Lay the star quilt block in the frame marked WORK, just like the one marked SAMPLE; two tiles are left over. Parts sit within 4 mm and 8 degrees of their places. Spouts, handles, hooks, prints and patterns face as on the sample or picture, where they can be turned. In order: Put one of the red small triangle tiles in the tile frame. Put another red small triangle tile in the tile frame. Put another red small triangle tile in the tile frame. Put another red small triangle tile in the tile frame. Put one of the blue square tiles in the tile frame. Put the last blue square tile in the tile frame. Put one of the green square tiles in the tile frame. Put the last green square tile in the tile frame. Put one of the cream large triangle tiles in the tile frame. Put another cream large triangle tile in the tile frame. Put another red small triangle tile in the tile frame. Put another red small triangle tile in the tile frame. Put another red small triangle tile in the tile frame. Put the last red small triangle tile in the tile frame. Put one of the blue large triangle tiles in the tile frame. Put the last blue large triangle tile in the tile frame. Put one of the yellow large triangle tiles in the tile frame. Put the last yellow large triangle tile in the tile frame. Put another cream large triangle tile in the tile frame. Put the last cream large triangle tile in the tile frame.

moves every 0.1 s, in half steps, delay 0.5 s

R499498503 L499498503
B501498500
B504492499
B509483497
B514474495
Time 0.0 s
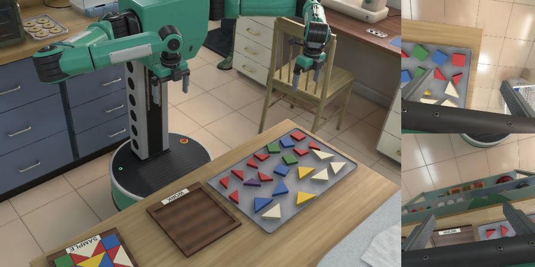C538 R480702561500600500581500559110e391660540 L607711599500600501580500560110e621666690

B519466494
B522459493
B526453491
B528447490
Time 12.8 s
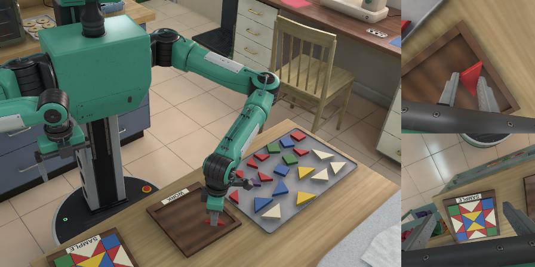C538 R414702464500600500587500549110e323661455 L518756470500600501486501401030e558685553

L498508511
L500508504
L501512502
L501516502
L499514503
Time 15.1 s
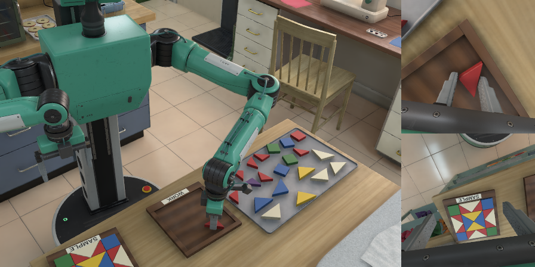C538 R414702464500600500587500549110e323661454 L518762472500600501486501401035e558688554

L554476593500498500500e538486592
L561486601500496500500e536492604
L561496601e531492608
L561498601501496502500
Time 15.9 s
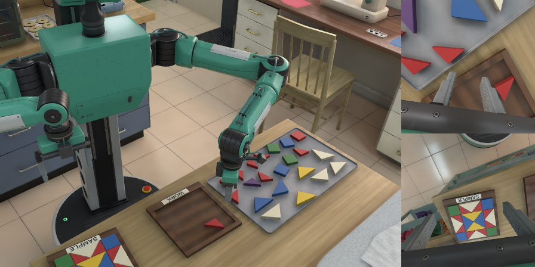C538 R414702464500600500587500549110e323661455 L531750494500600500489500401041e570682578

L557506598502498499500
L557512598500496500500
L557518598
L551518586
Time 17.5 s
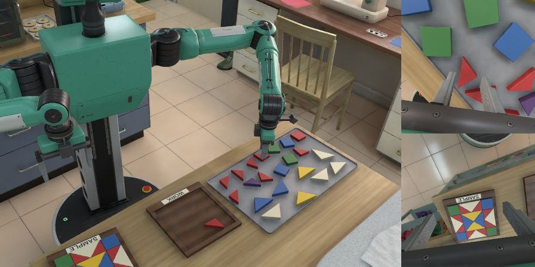C538 R414702464500600500587500549110e323661454 L566757552500600501494501400041e567679642

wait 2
L497506503
L495516504
L495524504
L496524501
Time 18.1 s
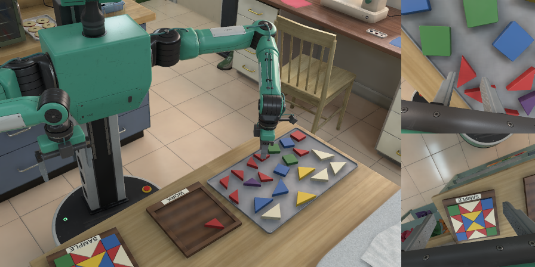C538 R414702464500600500587500549110e323661454 L566757552500600501494501400041e567679642

L498514501
L498504501
hold
L498498501500500500484
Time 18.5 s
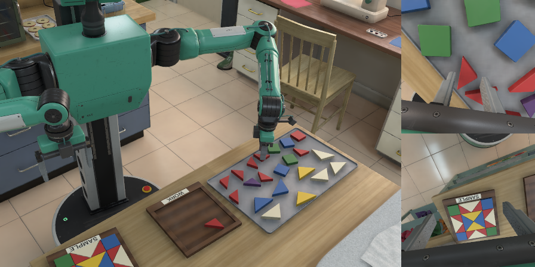C538 R414702464500600500587500549110e323661454 L565759552500600501494501400041e567679642

hold
hold
hold
hold
L498498501500500500493
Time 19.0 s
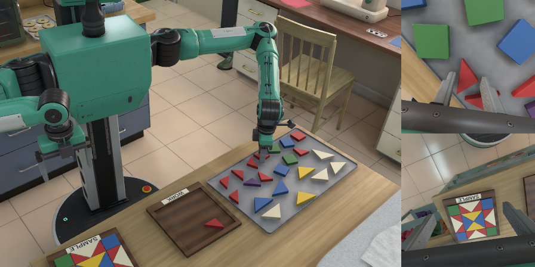C538 R414702464500600500587500549110e323661454 L565762552500600501494501400041e567680641

L498498501500500500504
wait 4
L498488501
L496478501
L490464495
L481456488
L464456473500502500500
L449462459
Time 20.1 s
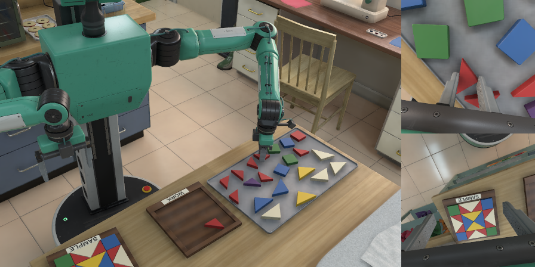C538 R414702464500600500587500549110e323661454 L565762552499600501494501400030e567680641

L432468442500502500500e523496434
L418476432500502500500
L411484426500504500500
L410494429
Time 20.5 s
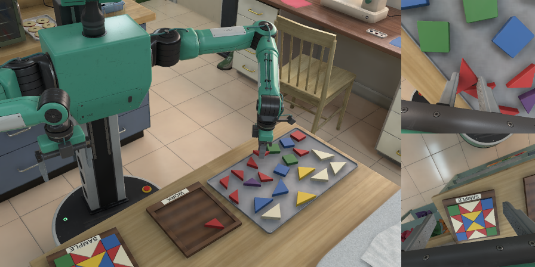C538 R414702464500600500587500549110e323661454 L564756551499600501494501400030e567679641

L410498429498502501500
L410498429498502501500e505508385
L412498428500502500500e501502380
L411498426500502500500
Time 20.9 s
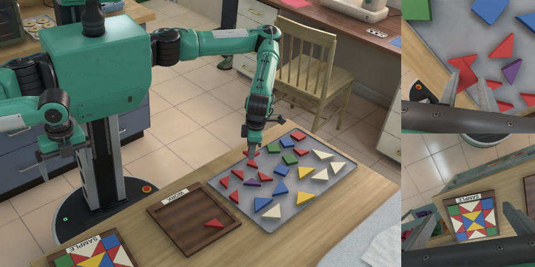C538 R414702464500600500587500549110e323661454 L551750540500600501493501400030e571679629

L411498426500504500500
L411496426
L411502431
L412504430498502501500e460508385
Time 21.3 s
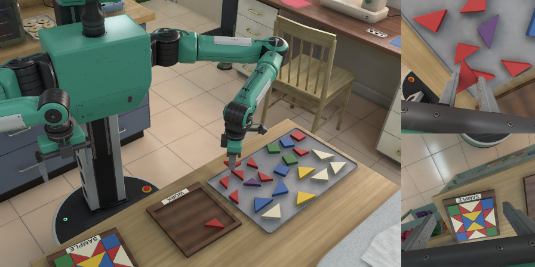C538 R414702464500600500587500549110e323660454 L532749524500600501491501400030e573681607

L414510427e455508391
L414514429498504501500
L425520440
L440520452
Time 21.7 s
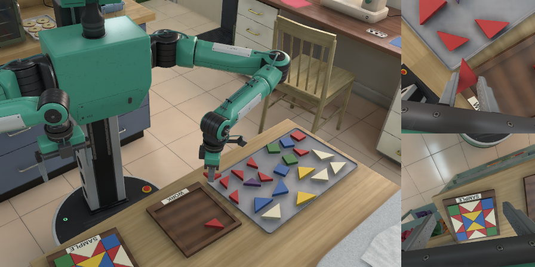C538 R414702464500600500587500549110e323661454 L514749509500600501489501401030e571682581

L459520468
L476514481
L489508493
L497502499
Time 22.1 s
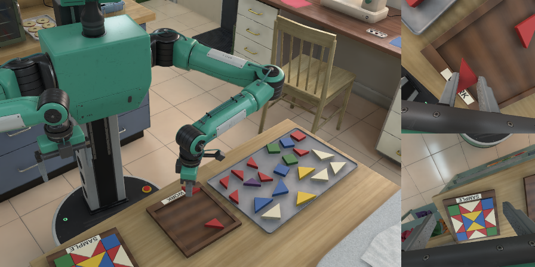C538 R414702464500600500587500549110e323661454 L496751494500600501487501401030e561684558

hold
hold
hold
hold
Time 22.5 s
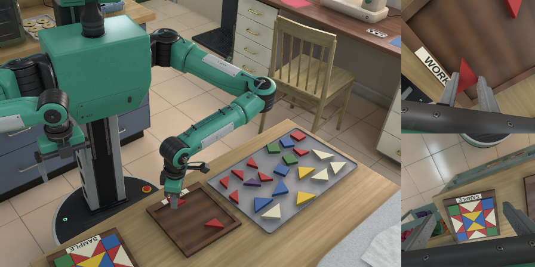C538 R414702464500600500587500549110e323661454 L486755486500600501487501401030e554688548

L501500504
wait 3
L501502502
L501508504
L501516504
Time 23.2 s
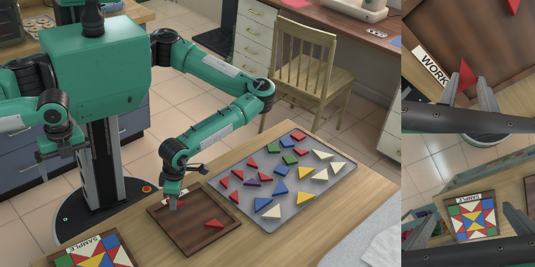C538 R414702464500600500587500549110e323661455 L486756485500600500487500401030e554688547

L501518502
L501514502
L499510503
L499508503
L499506503
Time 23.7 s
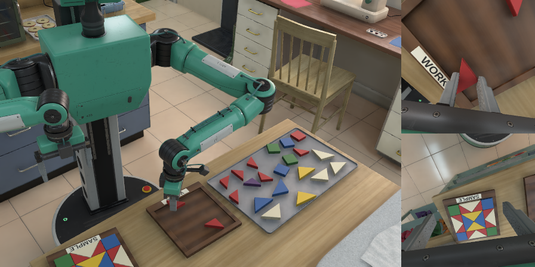C538 R414702464500600500587500549110e323661454 L486757486500600501487500401030e554689548

L501502502
L501500502500502500510
L501500502500500500505
L501500502500500500500
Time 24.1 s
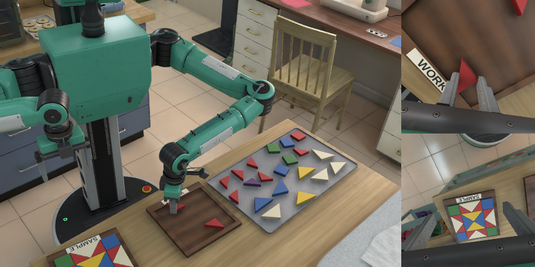C538 R414702464500600500587500549110e323661454 L486761486500600500487500401030e554690548

hold
hold
hold
L499488503
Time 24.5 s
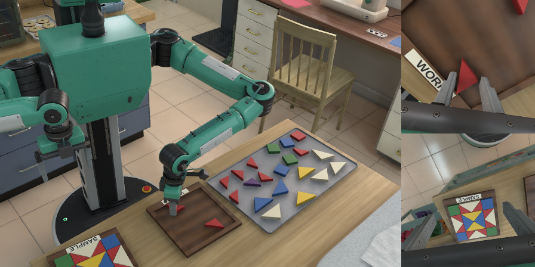C538 R414702464500600500587500549110e323661454 L486761486500600501486500401040e554691548

L501478504
L509468507
L518462515e514472514
L538460527
L557464539500502500506
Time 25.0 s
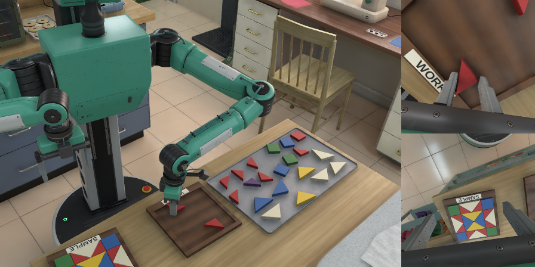C538 R414702464500600500587500549110e323661454 L486761486500600501486501401035e554691548

L576472551
L590478559500502500500
L596486563500502500500
L598494564500504500500e538488603
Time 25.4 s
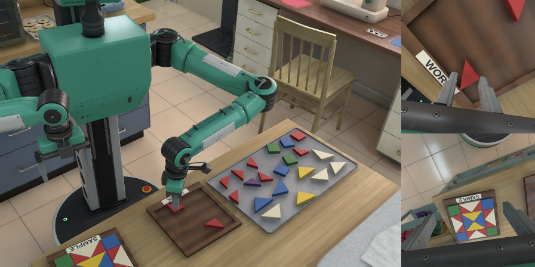C538 R414702464500600500587500549110e323661454 L488755487500600500486500401035e555688549

L598498564e532486605
L596500563502502499500
L596500563502502499500
L596500563
